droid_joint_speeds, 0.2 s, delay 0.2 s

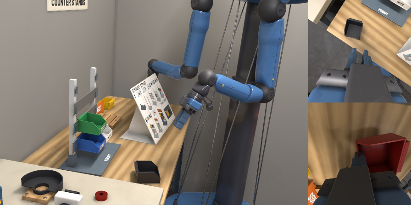R joints 86 0 90 0 -90 33, 106 -569 64, 0 0 -100, -87 49 0, 2. L joints -10 -12 122 0 -80 -13, 456 149 202, 49 -9 -86, -36 -93 -11, 21. Torso joints 781. Base. Camera 1274 1125 695, -55 -78 -30, -83 55 8

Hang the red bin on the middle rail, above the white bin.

[0.00, 0.00, 0.02, 0.00, -0.01, 0.00, 1.00, 0.00, 0.00, 0.00, 0.00, 0.00, 0.00, 0.78, 0.000, 0.000, 0.000, 0.00]
